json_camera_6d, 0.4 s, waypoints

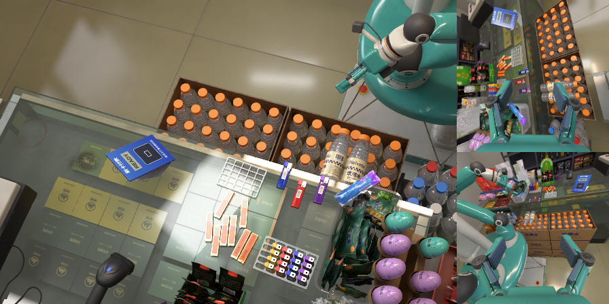R 258 -697 1740, -4 100 -1, -93 -4 36, 96. L 301 -178 1604, -60 46 65, 49 -43 76, 76. Camera 1681, -12 -37 -92
{"right": {"position": [0.258, -0.697, 1.740], "rotation": [-0.363, -0.024, -0.932, -0.931, -0.037, 0.363], "gripper": 0.096}, "left": {"position": [0.301, -0.178, 1.604], "rotation": [-0.634, -0.773, -0.034, 0.490, -0.435, 0.756], "gripper": 0.076}}

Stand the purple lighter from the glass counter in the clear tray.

{"right": {"position": [0.258, -0.697, 1.740], "rotation": [-0.363, -0.024, -0.932, -0.931, -0.036, 0.363], "gripper": 0.096}, "left": {"position": [0.288, -0.101, 1.642], "rotation": [-0.390, -0.679, 0.623, 0.831, 0.032, 0.555], "gripper": 0.052}}
